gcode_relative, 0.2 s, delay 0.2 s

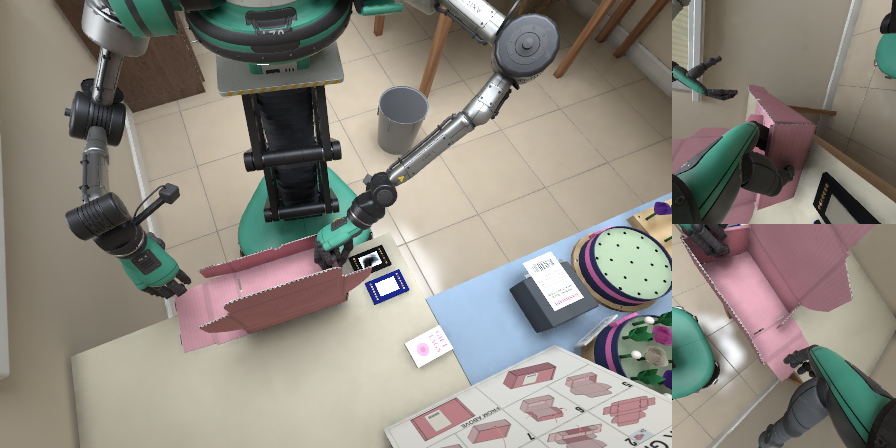R 406 -281 891, -42 -22 -88, 78 42 -47, 96, tips 14 -14 122, 21 103 125, 4 105 126, -12 99 121, -28 97 106. L 439 60 802, 55 -4 -83, 14 99 5, 4, tips 17 -39 123, 23 -61 123, 4 -55 124, -10 -43 56, -22 -42 50. Base. Camera 715 7 1605, -43 8 -90, 17 99 1

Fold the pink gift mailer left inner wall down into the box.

T2 G91 G1 X0.0 Y0.0 Z0.0 A0.0 B0.0 C0.0 S7.4
T2 M100 (thumb) 1.0 2.8 0.7
T2 M100 (index) 0.1 -1.1 0.1
T2 M100 (middle) -0.4 -3.6 1.3
